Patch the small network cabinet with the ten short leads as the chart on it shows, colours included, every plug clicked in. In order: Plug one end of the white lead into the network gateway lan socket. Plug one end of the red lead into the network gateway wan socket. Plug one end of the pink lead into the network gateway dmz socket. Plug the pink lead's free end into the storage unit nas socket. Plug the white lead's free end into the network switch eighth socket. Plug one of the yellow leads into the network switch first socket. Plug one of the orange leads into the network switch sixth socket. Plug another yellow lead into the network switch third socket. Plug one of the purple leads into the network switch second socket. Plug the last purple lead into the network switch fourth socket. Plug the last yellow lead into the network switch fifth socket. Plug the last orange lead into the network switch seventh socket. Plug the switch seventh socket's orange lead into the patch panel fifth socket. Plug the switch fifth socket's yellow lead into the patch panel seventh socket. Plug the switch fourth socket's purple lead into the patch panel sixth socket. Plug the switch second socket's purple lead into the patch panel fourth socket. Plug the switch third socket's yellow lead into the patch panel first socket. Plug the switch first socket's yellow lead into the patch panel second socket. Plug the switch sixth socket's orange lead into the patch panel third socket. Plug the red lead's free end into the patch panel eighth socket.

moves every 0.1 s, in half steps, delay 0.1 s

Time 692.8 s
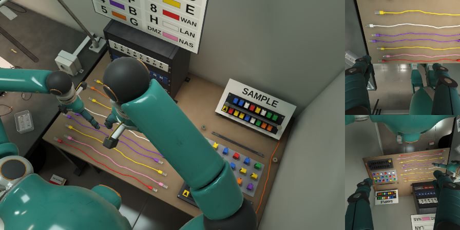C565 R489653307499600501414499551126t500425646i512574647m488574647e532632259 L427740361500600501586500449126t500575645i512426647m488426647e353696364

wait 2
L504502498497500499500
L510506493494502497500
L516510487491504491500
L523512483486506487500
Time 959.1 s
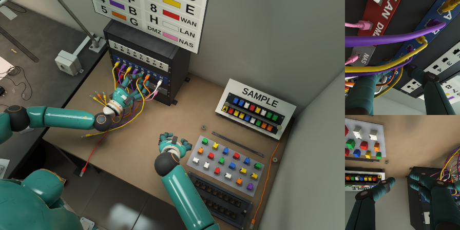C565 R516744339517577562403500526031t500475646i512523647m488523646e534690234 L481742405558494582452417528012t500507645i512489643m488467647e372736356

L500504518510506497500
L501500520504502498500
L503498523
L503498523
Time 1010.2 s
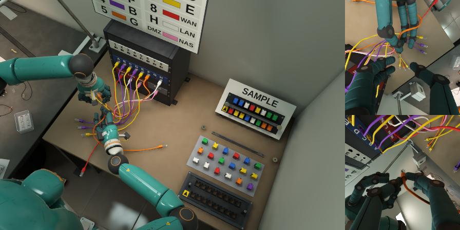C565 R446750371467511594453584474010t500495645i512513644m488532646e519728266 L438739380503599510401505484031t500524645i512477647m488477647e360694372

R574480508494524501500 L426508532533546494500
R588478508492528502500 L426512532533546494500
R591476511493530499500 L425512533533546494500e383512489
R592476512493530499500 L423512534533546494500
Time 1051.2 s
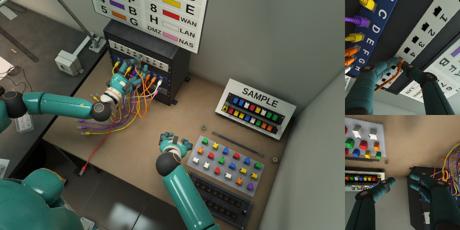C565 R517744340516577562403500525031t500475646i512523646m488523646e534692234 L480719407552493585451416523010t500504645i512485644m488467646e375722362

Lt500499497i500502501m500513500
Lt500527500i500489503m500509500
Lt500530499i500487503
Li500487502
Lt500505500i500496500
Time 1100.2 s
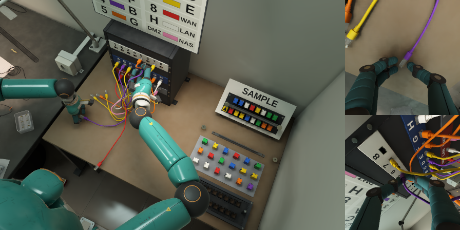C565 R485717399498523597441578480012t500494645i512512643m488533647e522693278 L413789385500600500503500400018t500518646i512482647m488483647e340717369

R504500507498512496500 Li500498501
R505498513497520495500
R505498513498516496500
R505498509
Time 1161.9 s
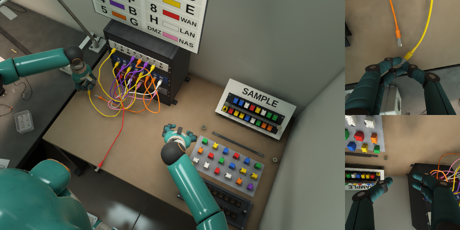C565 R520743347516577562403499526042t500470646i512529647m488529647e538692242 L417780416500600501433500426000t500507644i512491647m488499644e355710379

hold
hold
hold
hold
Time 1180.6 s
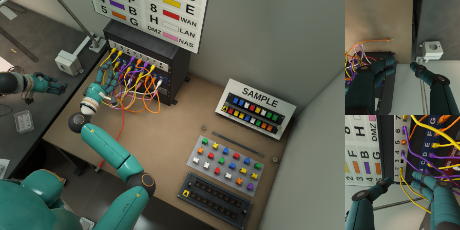C565 R457722399539501592517598492041t500470645i512529647m488527646e487736295 L401745399539578548418506557031t500525645i512476647m488476646e304690361

R513504434490500481500 L510530519469452489500
R513502421510500519500 L509530518469450489500
R522500409521502545500 L509530518469448489500
R538500401524502551500 L509528518470446491500
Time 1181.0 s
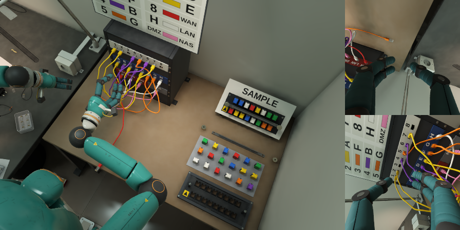C565 R460723382539502592524596487042t500470645i512529647m488529647e497740284 L403752404529587540404524516031t500525645i512476647m488476646e314696365

R554502404521502550500 L510528519473446492500
R560506412518500552500 L510530519474446493500
R559512431509502556500 L510530519477446494500
R560518455499502559500 L510530519477446494500
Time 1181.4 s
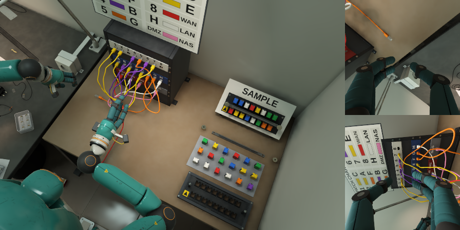C565 R471724362538504592486599501042t500470645i512529647m488529647e505749263 L405759408520593530409529471031t500525645i512476647m488476646e322701368

R559522471493504560500 L508530520478444496500
R559524476489506560500 L508530520478444498500e546514510
R559524476489508560500 L511530517479444499500
R561524475488512558500 L513528516479444499500
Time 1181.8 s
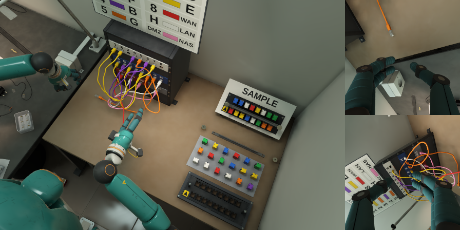C565 R484729355535526590443582498042t500470645i512529647m488529647e508750252 L407766412512597520430523432031t500525645i512476647m488476646e332705370

R561524475486514559500 L517526511480442501500
R560522473485518558500 L525520505483442502500
R561524470484522556500 L533518498484442504500
R560524473483524554500 L535518498485442506500
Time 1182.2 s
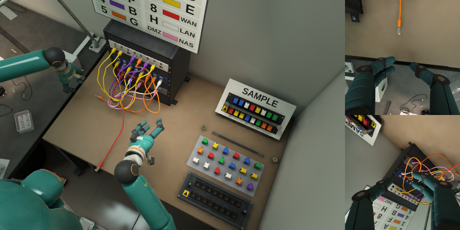C565 R498735348528549583413549500042t500470645i512529647m488529647e510750246 L411771413505600508467509406031t500525645i512476647m488476646e345709371

R561524475482526552500e498502501 L541520497488454506500
R561524475479530551500e496502509 L550528496493472504500
R555524476480530544500e500498513 L543526496498488501500
R548518479483526536500e503494514 L521510498
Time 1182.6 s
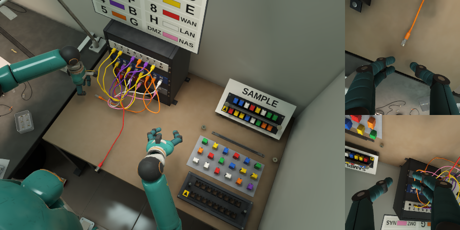C565 R509740343521567571402516513042t500470645i512529647m488529647e510750246 L419776412500600500494500400031t500525645i512476647m488476646e357711370

R533514485488520524500 L504504498500500500500
hold
R502502499498502501500
L500502500
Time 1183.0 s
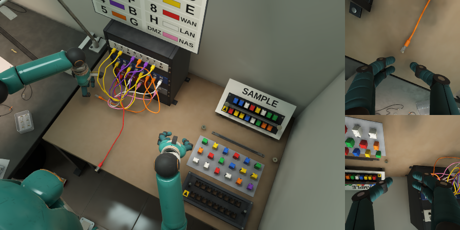C565 R516743339517576562404500526042t500470645i512529647m488529647e510749248 L422777411500600500496500400031t500525645i512476647m488476646e360712369

hold
L509508500500498500500t500495500i500506500m500504500
L525520496500496500500
L529534496500496500500t500495500m500504500
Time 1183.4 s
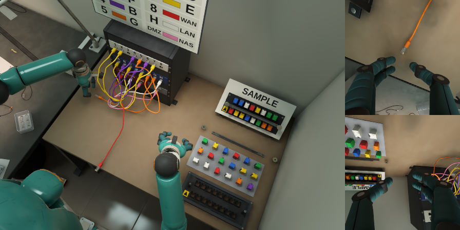C565 R516743339517577562403500526042t500470645i512529647m488529647e510749248 L423779411500600500497500400027t500522645i512479647m488478646e361712369

L517544498t500499500i500501500m500501500
L504544500t500495499i500504499m500503500
L498534501t500499500i500501500
L500520500t500496499i500504499
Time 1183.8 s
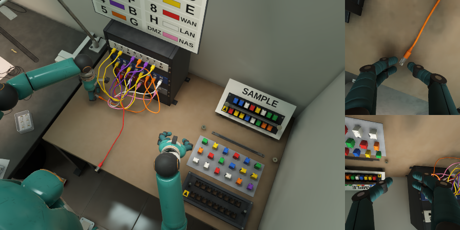C565 R516743339517577562403500526042t500470645i512529647m488529647e510749248 L426788411500600500498500400019t500518645i512483647m488481646e368716367

Lt500501500i500499500
hold
R501500502 L499504498t500502501
Lt500502501i500498501
Lt500497501i500503501m500504501
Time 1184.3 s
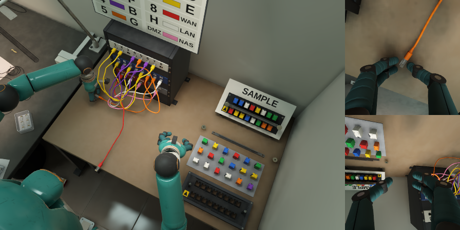C565 R516743339517577562403500526042t500470645i512529647m488529647e510749248 L426789411500600500498500400017t500517645i512484646m488482646e368717366

L499502498
Lt500496500i500504500m500505500
L500502500t500495500i500505500m500506500
Lt500495500i500505500m500506500
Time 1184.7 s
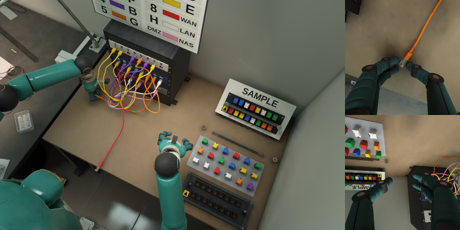C565 R516743339517577562403500526042t500470645i512529647m488529647e510749248 L426789411500600500498500400012t500515646i512486647m488485647e368717366

Lt500495500i500505500m500506500
L499502498t500495500i500505500m500506500
Lt500499500i500501500m500503500
Lt500495498i500505498m500504498
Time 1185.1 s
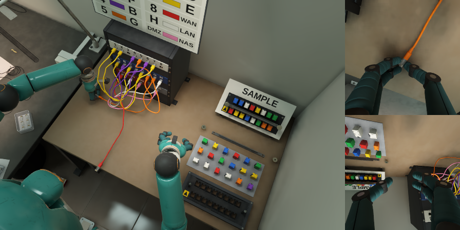C565 R516743339517576562403500526042t500470645i512529647m488529647e510749248 L427789411500600500498500400002t500510646i512490647m488493647e368717366

Lt500490495i500509496m500506496
Lt500487493i500512495m500509495
Li500512495m500507497
Li500513495m500506498
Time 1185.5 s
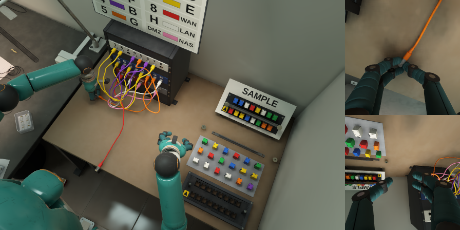C565 R516743339517576562403500526042t500470645i512529647m488529647e510749248 L427789411500600500498500400000t500507644i512490647m488498644e368717366

Lt500490496i500513494m500505498
hold
R492500502502492495500 L487490493
R479502504503478485500 L467468484e440484518
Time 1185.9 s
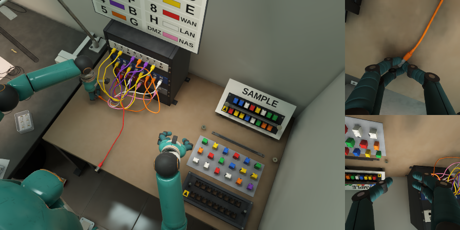C565 R516743339517576562403500526042t500470645i512529647m488529647e510749248 L426789411500600500498500400000t500506644i512490647m488499644e366717367

R469502505506466477500 L447460467
R464502505508460471500 L435470441
R461502507510456468500 L438482420
R459502508511454465500 L453478405498502501500
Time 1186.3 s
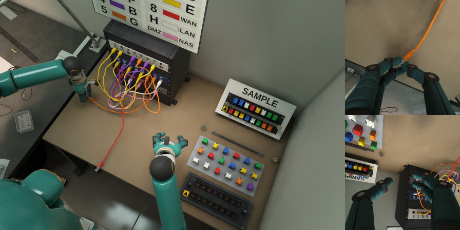C565 R510743341514571568401515504042t500470645i512529647m488529647e511749243 L416782404500600500498500400000t500506644i512490647m488499644e350715370

R459500508512454462500e504498473 L476468398498508501500
R457502509512454462500e502498474 L507448406498522501500
R457502509514456461500e506494472 L538434421498534501500
R457502509515456460500e508492473 L566426441497540499500
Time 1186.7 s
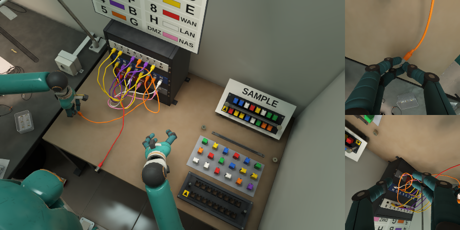C565 R500743343507561579417547471042t500470645i512529647m488529647e513748236 L412773381500600501487501401000t500506644i512490647m488499644e339712370

R457504509515458460500e508492476 L580428449498540501500i500514494
R455502510517458459500e509490477 L582424455498540501500
R456500507519458458500e509486479 L578428459498538501500
R456504507519460458500 L566442463498532501500
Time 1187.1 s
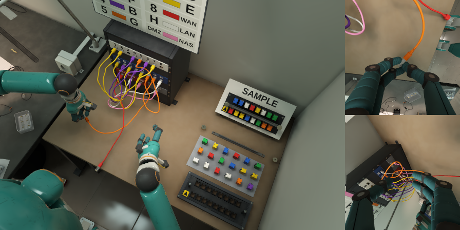C565 R490743346497550586448573456042t500470645i512529647m488529647e515746231 L428756370500600500458500409000t500506644i512490647m488499644e356705371

R455502510521462458500 L549458472500522500500
R455502510522464457500 L523478488499512498500
R454502511525464457500 L506494499
R454500511525466457500
